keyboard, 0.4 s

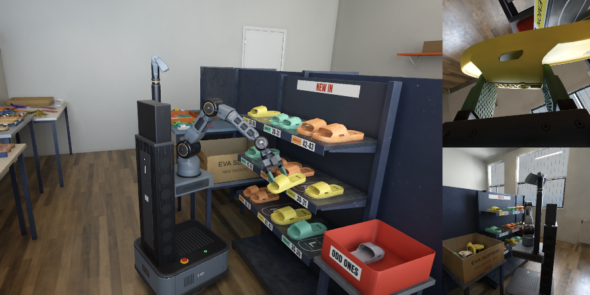R 298 524 1324, 43 76 -48, 89 -28 36, 61. Base. Camera 1375, 1 27 96, 100 -3 0

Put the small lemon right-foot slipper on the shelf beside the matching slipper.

> d43 f12 w21 x10
